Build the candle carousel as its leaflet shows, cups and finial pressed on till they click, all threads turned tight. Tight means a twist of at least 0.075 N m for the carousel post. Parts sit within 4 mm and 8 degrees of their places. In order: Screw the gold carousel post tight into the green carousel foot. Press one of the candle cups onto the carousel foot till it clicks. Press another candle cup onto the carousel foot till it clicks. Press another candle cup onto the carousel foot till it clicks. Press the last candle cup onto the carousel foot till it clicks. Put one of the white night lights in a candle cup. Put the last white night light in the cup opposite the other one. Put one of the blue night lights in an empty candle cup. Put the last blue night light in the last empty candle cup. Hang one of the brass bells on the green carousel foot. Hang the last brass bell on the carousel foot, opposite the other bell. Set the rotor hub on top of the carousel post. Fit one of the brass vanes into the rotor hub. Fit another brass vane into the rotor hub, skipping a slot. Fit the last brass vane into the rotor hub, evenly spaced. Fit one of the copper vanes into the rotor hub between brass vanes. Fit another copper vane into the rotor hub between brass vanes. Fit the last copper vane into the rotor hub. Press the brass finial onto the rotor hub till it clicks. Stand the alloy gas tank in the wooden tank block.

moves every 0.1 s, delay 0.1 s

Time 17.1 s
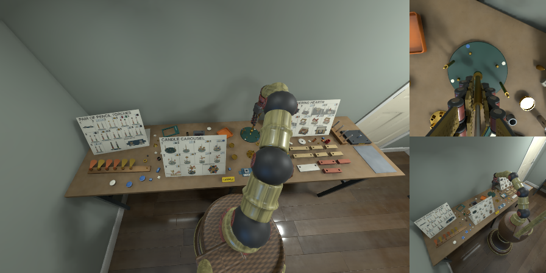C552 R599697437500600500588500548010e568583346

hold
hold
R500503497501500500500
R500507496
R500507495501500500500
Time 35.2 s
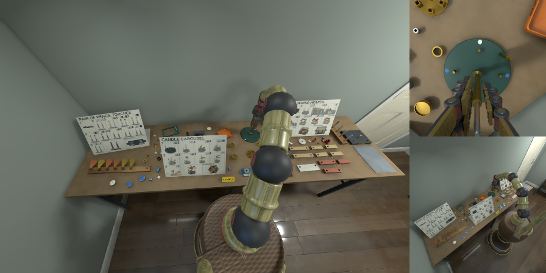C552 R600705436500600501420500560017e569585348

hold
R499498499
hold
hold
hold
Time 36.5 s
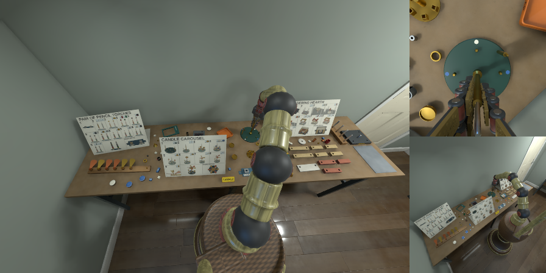C552 R599705436500600501433499574010e568585348

R498497499500557500500
R498497499500557500500
R498497499500557501500
R498497499500557501500
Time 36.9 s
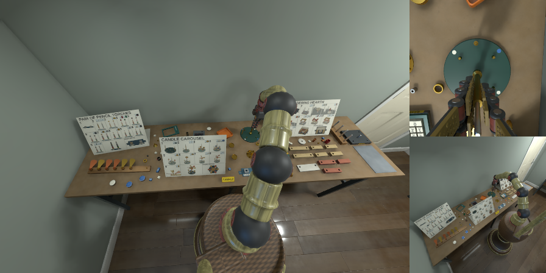C552 R599705436500600501507499600010e568585348

R498497499500556501500
R498497500500556501500
R498497500500557501500
R498498500501557501500
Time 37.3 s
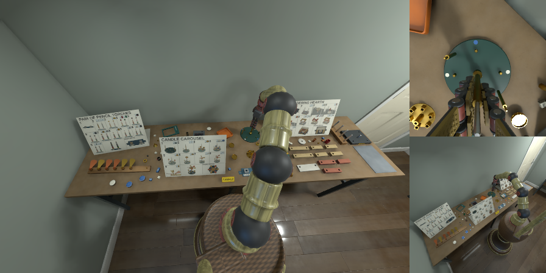C552 R599705436500600501577499564010e568585348

R498498500501557501500
R498498501501557501500
R498498501500556501500
R498498501500556501500
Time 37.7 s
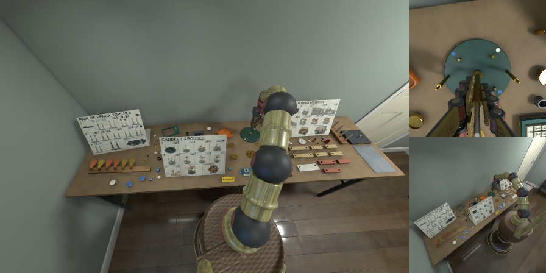C552 R599705436500600501599500488009e568585348

R499498501501557501500
R499498501501557500500
R499498501501557500500
R499498501501557500500
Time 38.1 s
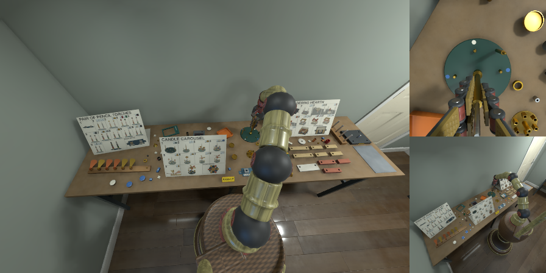C552 R599705436500600500559500420009e569585349

R499498501501557500500
R500498501501556500500
R500498501501556500500
R500498500501557500500
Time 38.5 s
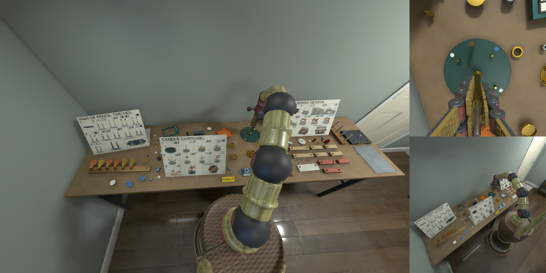C552 R599705436500600500482500402009e569585349

R500498500501557500500
R500498500501557500500
R500498500501557500500
R500498500501557500500
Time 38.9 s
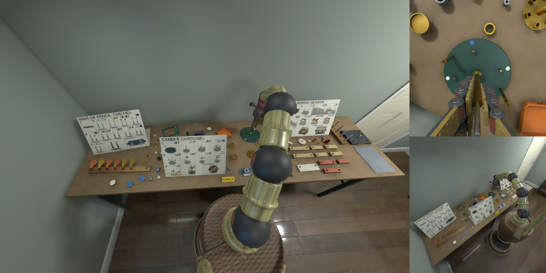C552 R599705436500600501416500445009e569585349

R500498500500546500500
R500498499500525500500
hold
R500498499501501500500
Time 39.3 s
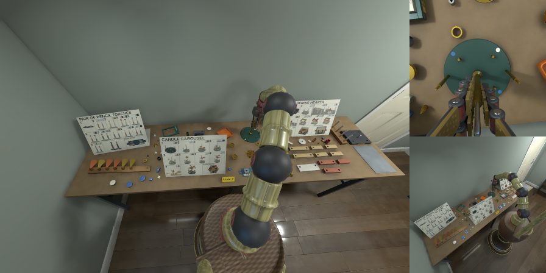C552 R599705436500600500400500504009e569585349

hold
hold
R500498499501500500510
R500498499501500500508
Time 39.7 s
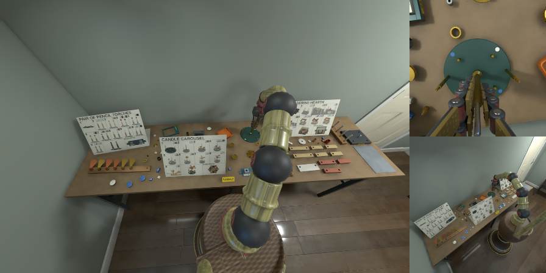C552 R599705436500600501400500505009e569585348

hold
hold
R500498499500500500500
hold
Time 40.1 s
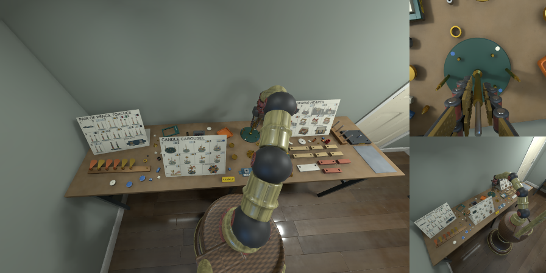C552 R600705436500600501400500505018e569585348

R499497498500490500500
R499497498500469500500
R499498498500451500500
R499499499501445499500
